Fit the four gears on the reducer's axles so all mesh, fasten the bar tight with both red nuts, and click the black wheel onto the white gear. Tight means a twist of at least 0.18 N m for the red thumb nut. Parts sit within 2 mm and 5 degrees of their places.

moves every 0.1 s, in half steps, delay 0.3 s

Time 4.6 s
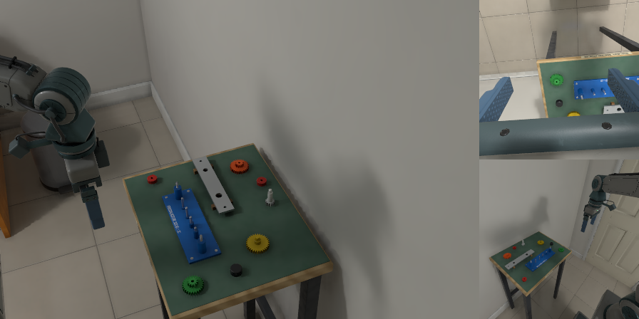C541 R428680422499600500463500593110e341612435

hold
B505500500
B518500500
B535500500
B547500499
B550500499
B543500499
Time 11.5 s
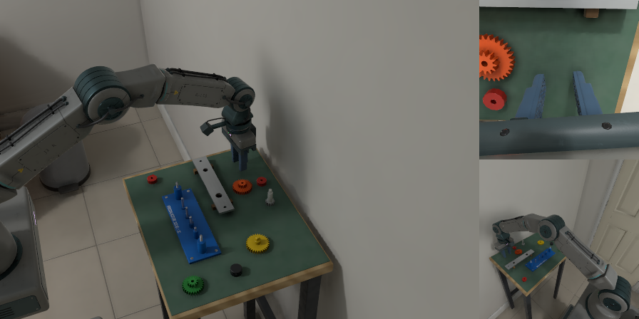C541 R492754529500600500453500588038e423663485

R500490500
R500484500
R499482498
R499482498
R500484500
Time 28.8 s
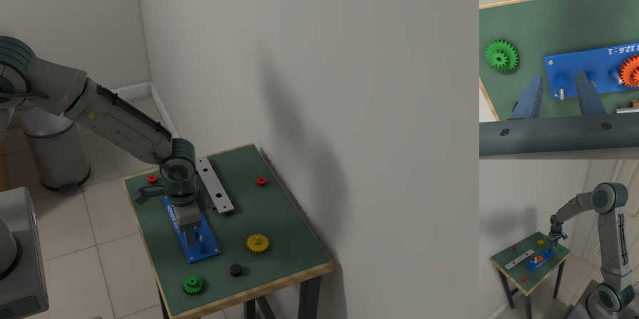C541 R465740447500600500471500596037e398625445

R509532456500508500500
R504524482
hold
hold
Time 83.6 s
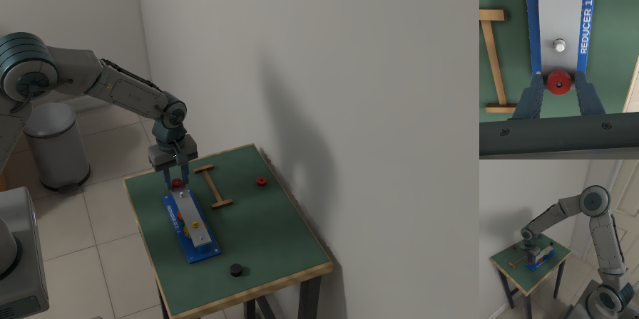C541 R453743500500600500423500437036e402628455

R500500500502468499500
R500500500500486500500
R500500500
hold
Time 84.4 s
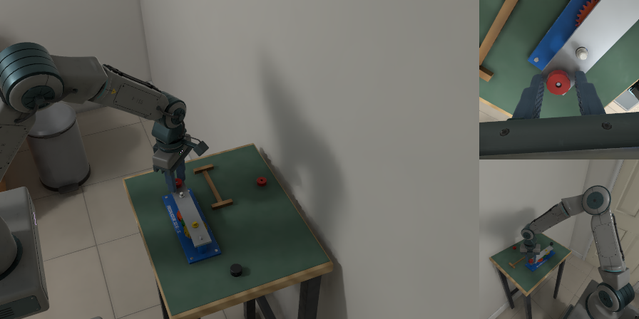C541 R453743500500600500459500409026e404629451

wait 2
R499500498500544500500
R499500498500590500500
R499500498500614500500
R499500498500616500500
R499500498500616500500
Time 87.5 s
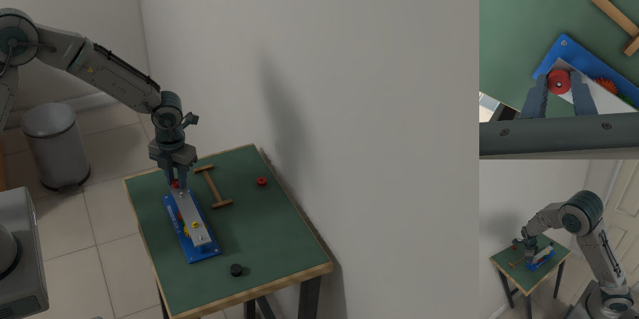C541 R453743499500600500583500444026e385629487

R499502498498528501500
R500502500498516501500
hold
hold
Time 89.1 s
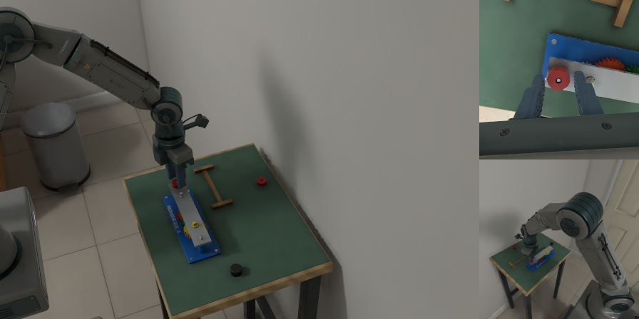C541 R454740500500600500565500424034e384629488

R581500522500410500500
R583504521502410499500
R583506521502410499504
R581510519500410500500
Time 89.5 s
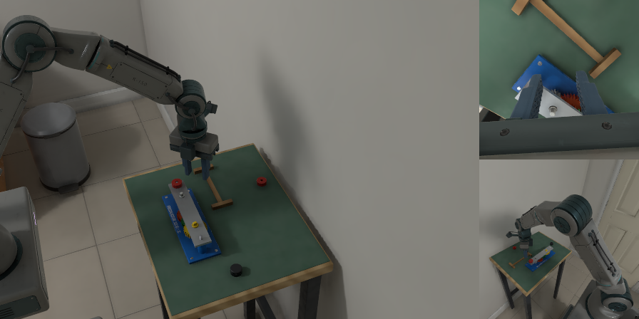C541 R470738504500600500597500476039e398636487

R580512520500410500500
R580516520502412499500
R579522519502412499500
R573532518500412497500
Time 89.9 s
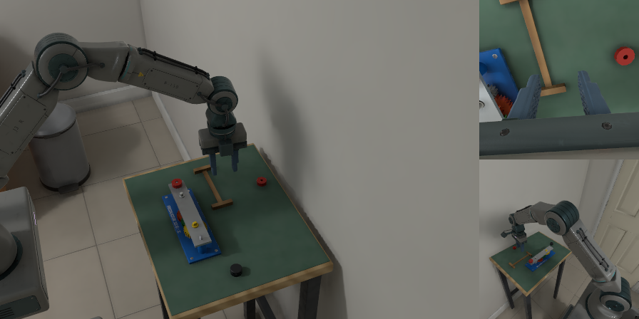C541 R485739508499600500595501532043e408644486

R565540517500416497500
R542538513500434500500
R521532505500456500500
R507518502502478499500
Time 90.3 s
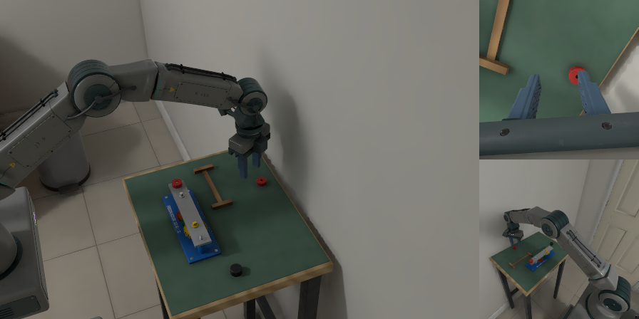C541 R501744511500600500557500582043e422659483

hold
hold
R498506501
R498512501
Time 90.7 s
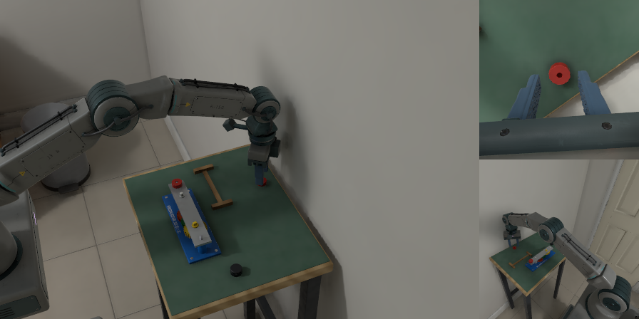C541 R507751513500600500525500597043e428669482

R498518501
R500518500499502498500
R500518500
R500514500
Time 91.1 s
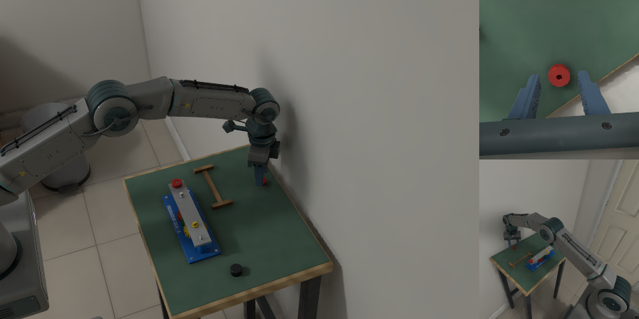C541 R507752513500600501525500597043e428669483

R500510500
hold
hold
R500500500500500500460
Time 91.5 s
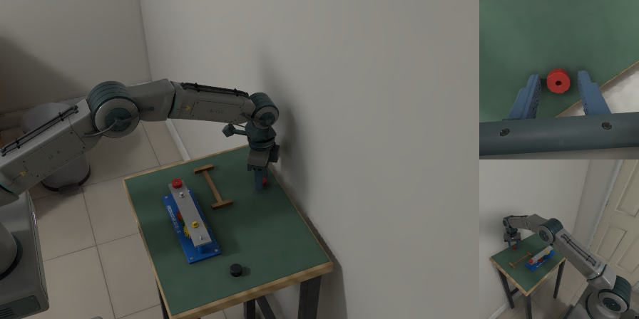C541 R507756513501600500526500597043e428671483

R500500500500500500460
R500500500500500500470
hold
hold
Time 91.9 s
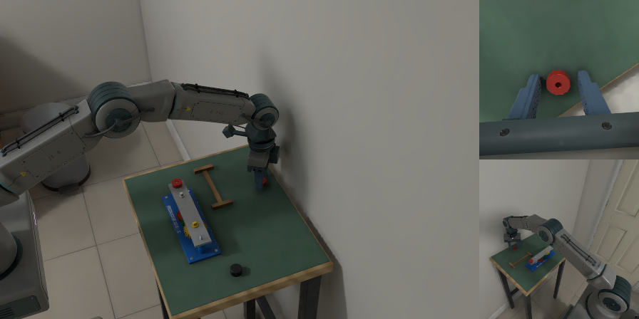C541 R507756513501600500526500597026e428671483

hold
R499488498
R498472497501498502500
R491450484500492500500
R482438469500486500500
R469434448500482500500
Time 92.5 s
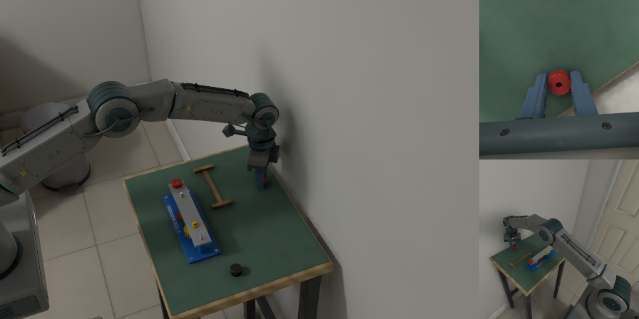C541 R507753513500600500525500597026e428669483

R456444431498480501500
R449456418498480501500
R446466413498480501500
R445476409498480501500
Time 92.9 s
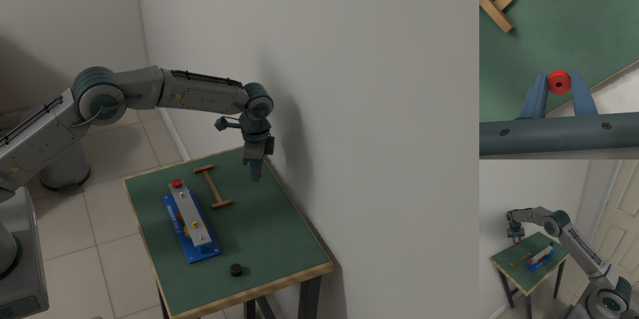C541 R501741504501600500514500599026e422654477

R445484409498480501500
R445488409501480502500
R443492410501478502500
R442496408500478500500
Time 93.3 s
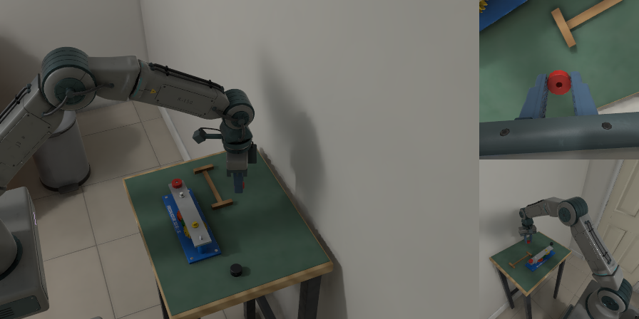C541 R490736485500600500499500600026e412639466

R445500409498480501500
R450504415498482501500
R455508426498484501500
R467510449498488501500
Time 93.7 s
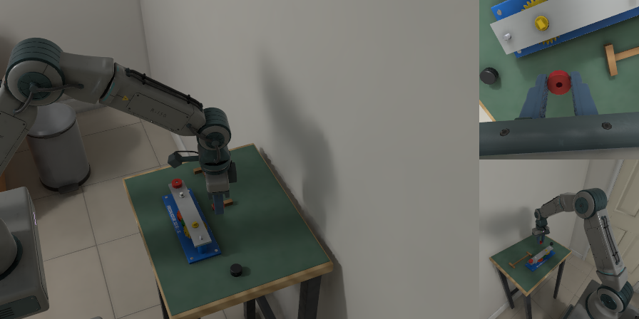C541 R478735467500600500484500599026e403629456

R481510472
R494508489500498500500
hold
hold
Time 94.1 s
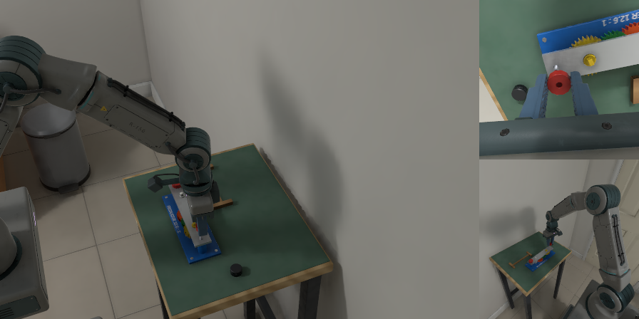C541 R471737456500600500475500597026e400626451

hold
hold
R498504501
R500508503
R501510502
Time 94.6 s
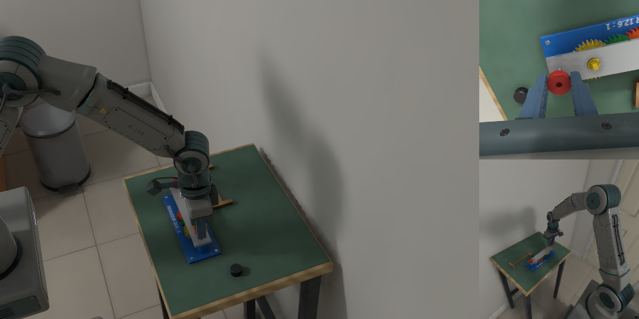C541 R470737455500600500475500597026e400626450

R500510500
R500510500
R500510500
R500510500
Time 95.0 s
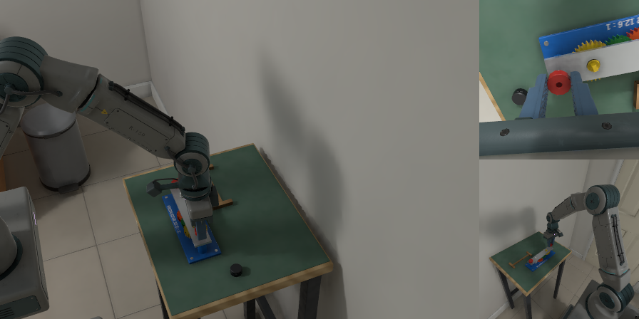C541 R471739455500600500475500597026e400626451

R500510500
R500510500
R500508500
hold
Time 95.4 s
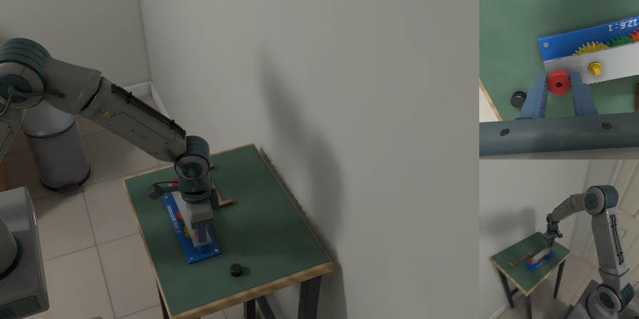C541 R470741455500600500475500597026e401627451

R500502500
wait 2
R500502500500546500500
R500502500500592500500
R500502500500614500500
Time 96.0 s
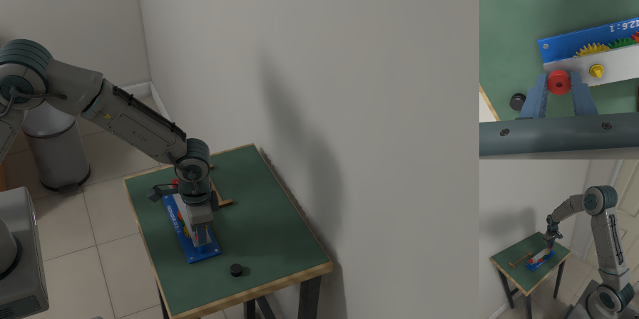C541 R470742455500600500475500597026e402628451

R500502500500614500500
R500502500500614500500
R500502500500616500500
R500502500500616500500
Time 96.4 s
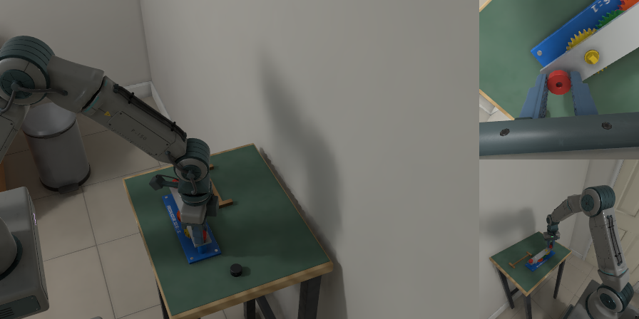C541 R470742455500600500526500597026e402628455

R500502500502616499500
R500502500502614499500
R500502500502614499500
R500502500502614499500
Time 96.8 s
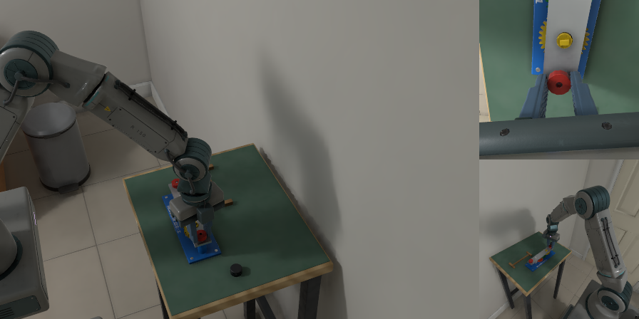C541 R470742455500600499593500538026e401629464

R500502500502616499500
R498502501500616500500
R498502501500612500500
R498502501500600500500
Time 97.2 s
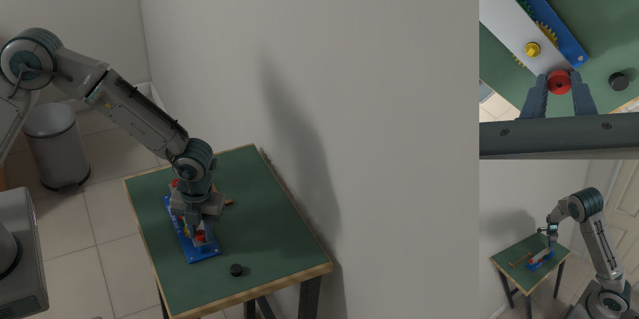C541 R471742455500600500591500458026e401631471

R498502501500582500500
R498502501500556500500
R498502501500532500510
R498502501500514500500
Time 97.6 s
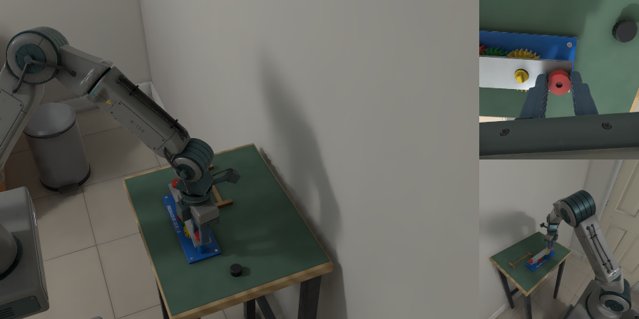C541 R471742455500600500537500407026e401634478

hold
hold
R500500497500492500500
R499500498500454500500
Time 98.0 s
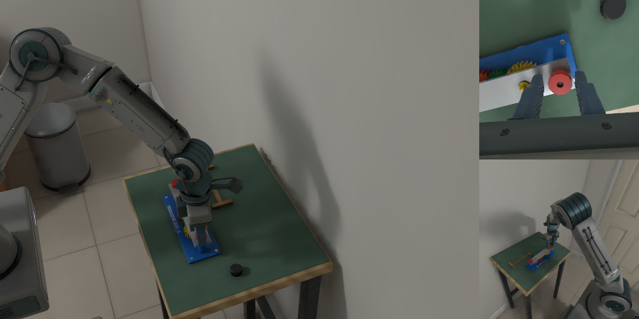C541 R470742456500600500517500401036e401634480

R500500500500412500500
R500500500500388500500
R500500500500382500500
R500500500499382498500
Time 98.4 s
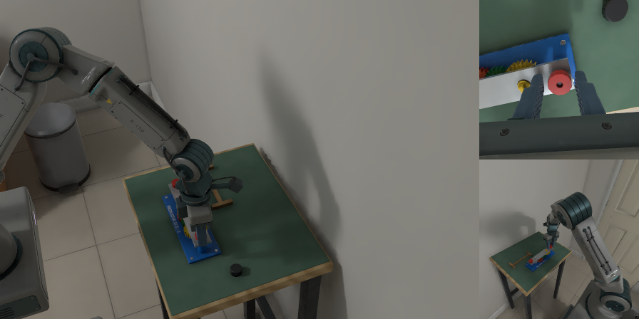C541 R470742455500600500537500407036e401633476

R500498500500384500500
R500498500500384500500
R502500499500384500500
R500500500500384500500
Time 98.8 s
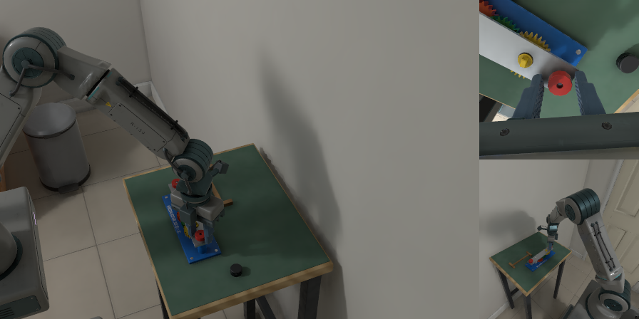C541 R470743455500600500594500465036e401630468

R500500500500384500500
R500498500500384500500
R499500498500384500500
R500500500500384500500
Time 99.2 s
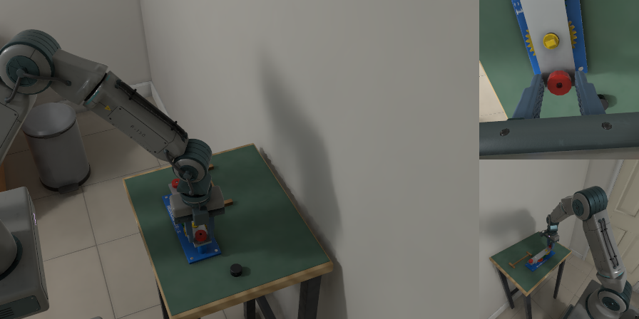C541 R470743455500600500589500546036e402629461

R500500500500384500500
R500500500500382500500
R500500500500382500500
R500500500499384498500
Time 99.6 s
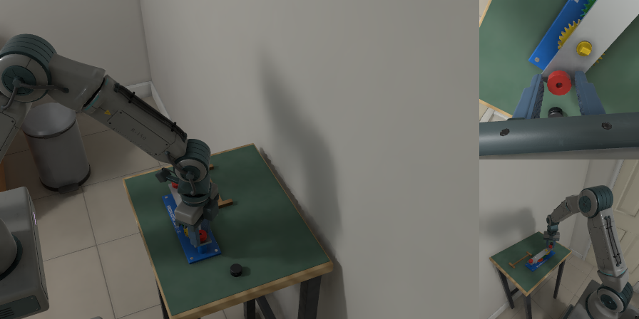C541 R470742455500600500526500597036e402628454

R500500500499384498500
R499500498498384501500
R500500500498384501500
R500500500500384500500
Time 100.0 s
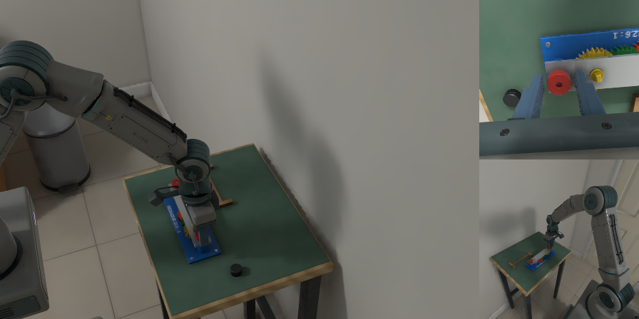C541 R470743455500600500445500584036e402628448

R500500500500384500500
R499500498500384500500
R500500500500384500500
R500500500500384500500
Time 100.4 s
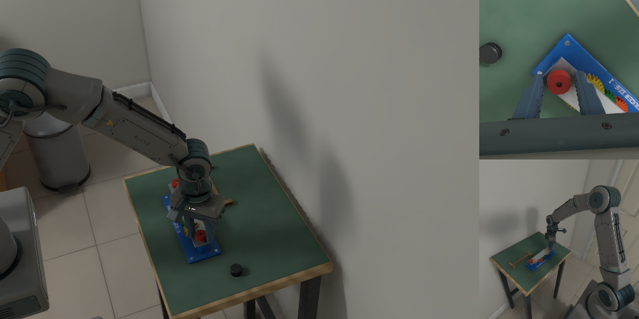C541 R470742455500600500401500516036e403629441

R500500500499386498500e505510459
R500500500500398500500
R500498500500416500500
R500498500500444500500
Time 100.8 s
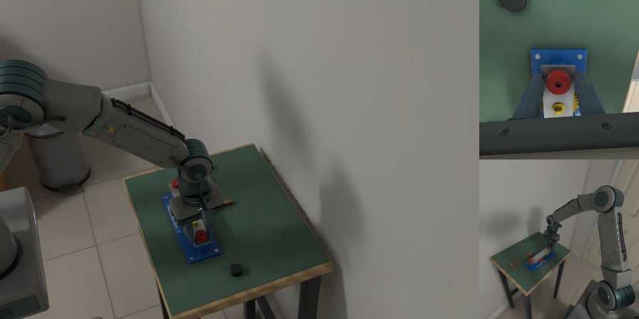C541 R470742455500600500422500437036e404630433

R500498500500468500500
R500498500
hold
R500500500500500500500
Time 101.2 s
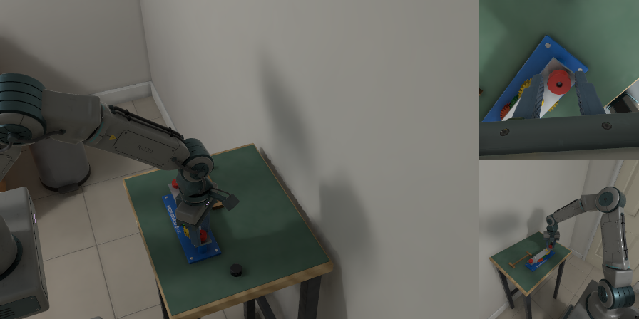C541 R470742455500600500462500408036e405631429

R500500500500500500465
hold
hold
hold
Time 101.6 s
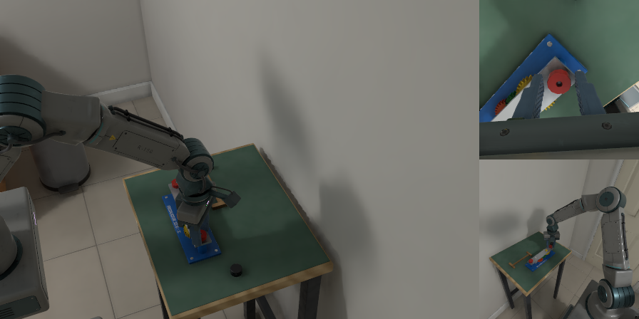C541 R470742455500600500467500405036e405631429

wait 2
R500500500500546500500
R500500500500592500500
R500500500500616500500
R500500500502616499500
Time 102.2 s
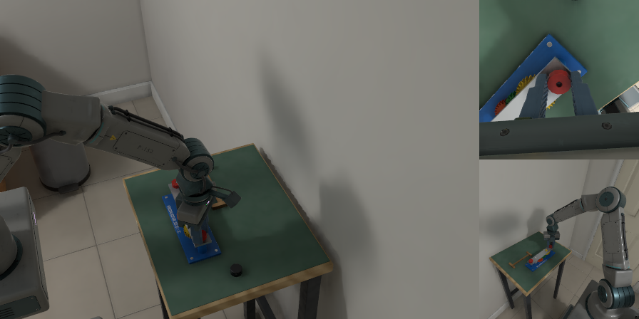C541 R470742455500600500465500406026e405631430

R500500500502616499500
R500500500500616500500
R500500500500618500500
R500500500502618499500
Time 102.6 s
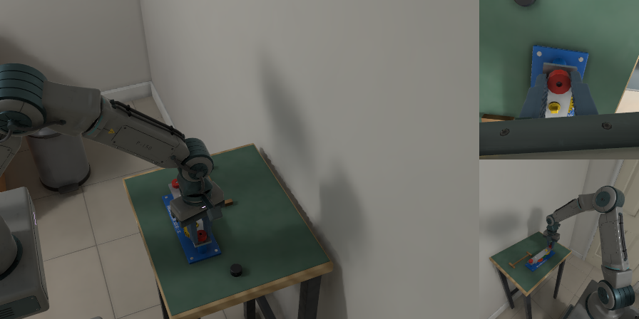C541 R470742455500600500408500461026e404629437

R500500500500616500500
R500500500500616500500
R500500500500616500500
R500500500500616500500
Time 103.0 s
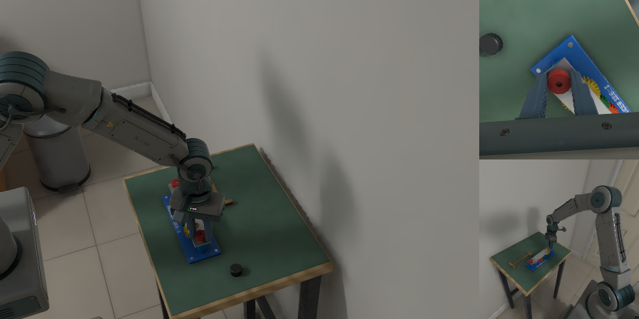C541 R470742455500600500409499542026e403628444

R500500500500616500500
R500500500500618500500
R500500500500618500500
R500500500500616500500
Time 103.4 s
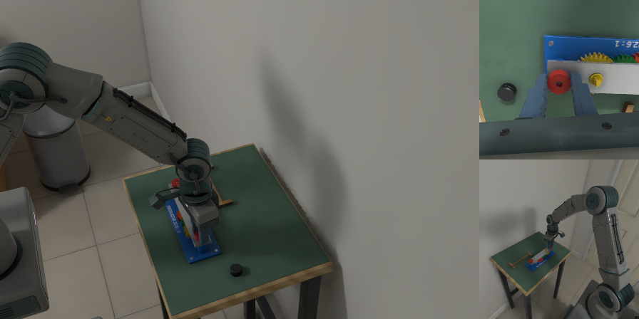C541 R470742455500600500470500595026e402628451

R500500500500616500500
R500500500500616500500
R500500500500616500500
R500500500500616500500
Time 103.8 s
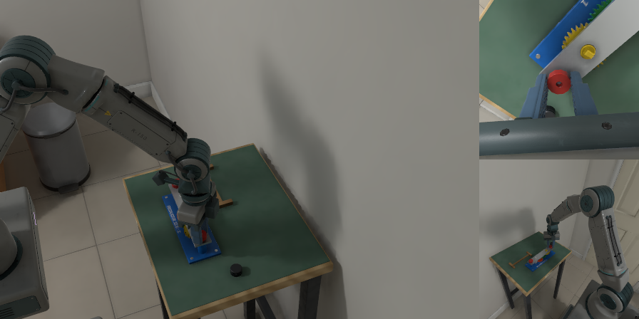C541 R470742455500600500551500586026e402628457

R500500500500618500500
R500500500500618500500
R498502501500616500500
R498502501500616500500
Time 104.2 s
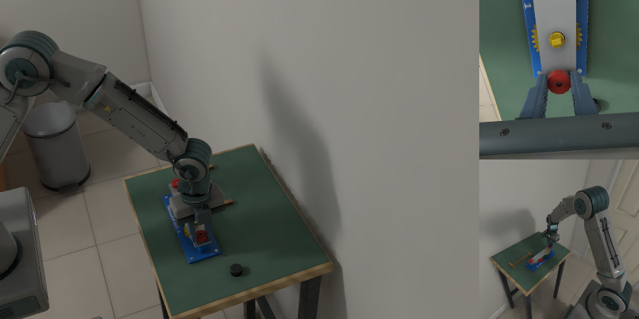C541 R470742455500600500598500520026e401629465

R498502501501616502500
R498502501501614502500
R498502501503602500500
R498502501502584499500
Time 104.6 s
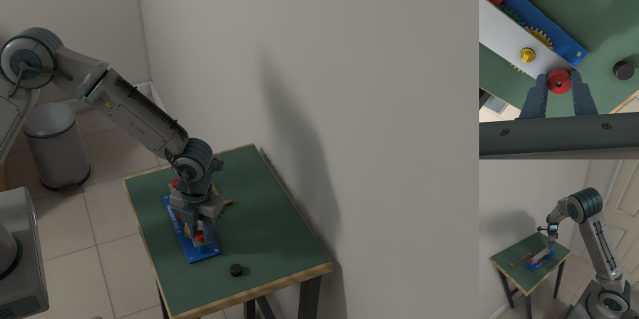C541 R471742455500600499580500441026e401632472

R498502501500556500500
R498502501501532502510
hold
R500502500500504500500
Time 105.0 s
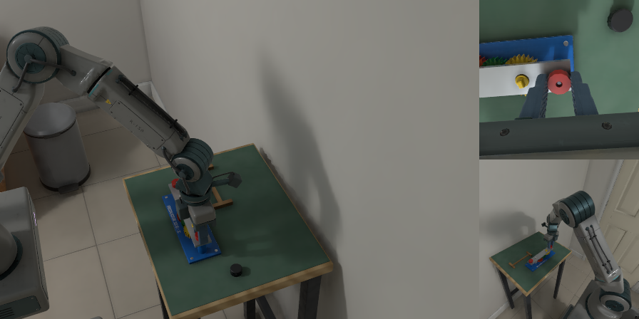C541 R471742455500600500526499403026e401634478

hold
R500500500500492500500
R499498498500452500500
R499498498500410500500
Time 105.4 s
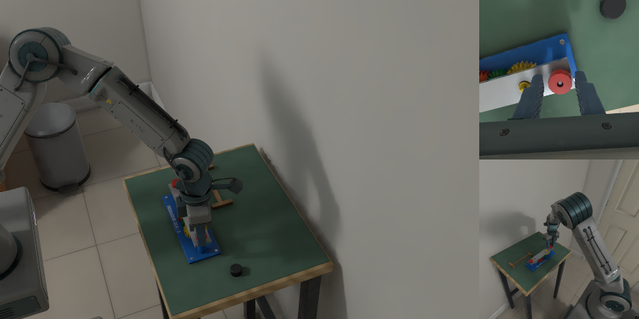C541 R470742455500600500516500401036e401634479

R499498498500388500500
R500500500500384500500
R501500502500384500500
R500500500500384500500
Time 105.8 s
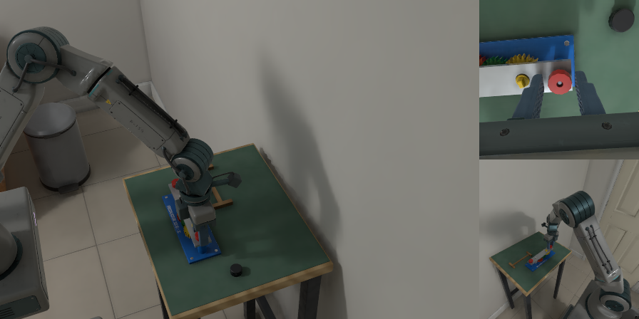C541 R470742455500600500556500417036e401632474

R502500499500384500500
R500498500500382500500
R500498500500382500500
R500500500500384500500
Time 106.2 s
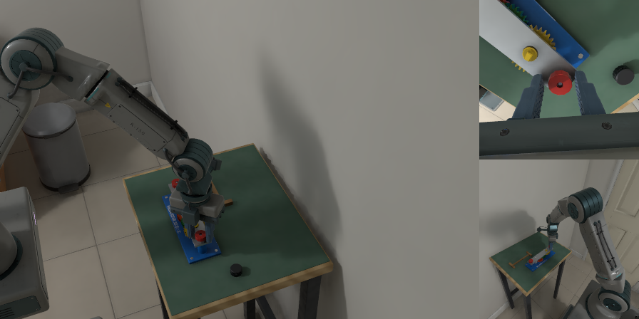C541 R470742455500600500599500485036e401630466

R500500500500384500500
R500500500500384500500
R500500500500384500500
R499500498500384500500
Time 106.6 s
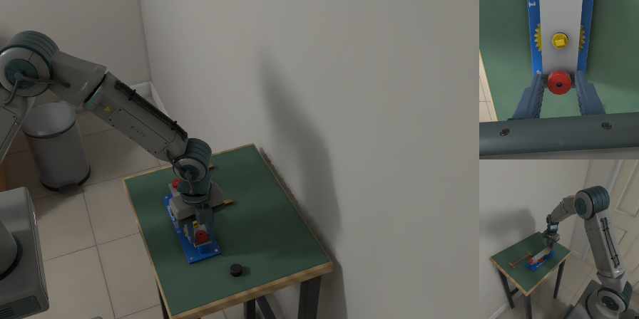C541 R470742455500600500577500564036e402628459

R500500500500384500500
R500500500500384500500
R500500500499384498500
R500500500499382498500
